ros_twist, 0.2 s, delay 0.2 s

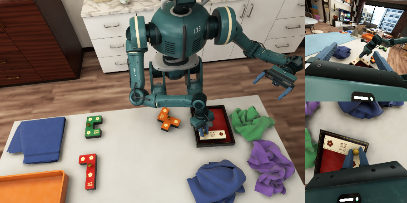R 471 66 853, 33 16 -93, 42 -91 -1, 18. L 398 332 1079, 56 -83 -7, -83 -56 -2, 110. Base. Camera 905 -179 1785, -58 0 -81, 9 99 -6

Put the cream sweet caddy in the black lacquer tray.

right_twist: {linear: {x: -0.002, y: 0.000, z: -0.018}, angular: {x: 0.00, y: 0.00, z: 0.00}}
right_gripper: {position: 0.009}
left_twist: {linear: {x: 0.000, y: 0.000, z: 0.000}, angular: {x: 0.00, y: 0.00, z: 0.00}}
left_gripper: {position: 0.110}
cmd_vel: {linear: {x: 0.000, y: 0.000}, angular: {z: 0.00}}
